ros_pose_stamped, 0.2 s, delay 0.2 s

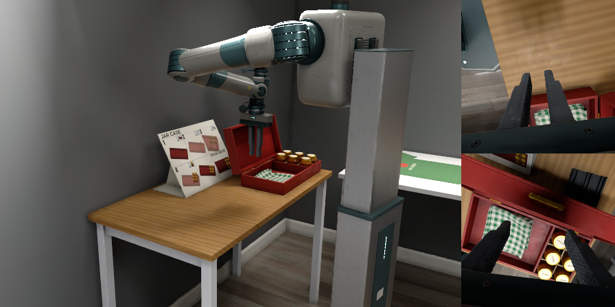R 668 -338 324, 1 4 -100, 40 -91 -4, 83. L 412 -19 218, 1 -1 -100, 99 17 1, 21. Base. Camera -736 1334 700, 66 -70 -26, -72 -69 1
right_pose: {position: {x: 0.6685, y: -0.3378, z: 0.3239}, orientation: {x: -0.978, y: -0.206, z: -0.008, w: 0.021}}
right_gripper: {position: 0.0834}
left_pose: {position: {x: 0.4118, y: -0.0191, z: 0.2177}, orientation: {x: 0.643, y: 0.765, z: -0.001, w: 0.006}}
left_gripper: {position: 0.0206}
base: {forward: 0.0000, left: 0.0000, turn_left: 0.000}

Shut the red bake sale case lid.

right_pose: {position: {x: 0.7110, y: -0.3294, z: 0.3367}, orientation: {x: -0.995, y: -0.097, z: 0.000, w: -0.002}}
right_gripper: {position: 0.0864}
left_pose: {position: {x: 0.4106, y: -0.0181, z: 0.2185}, orientation: {x: 0.643, y: 0.766, z: -0.001, w: -0.001}}
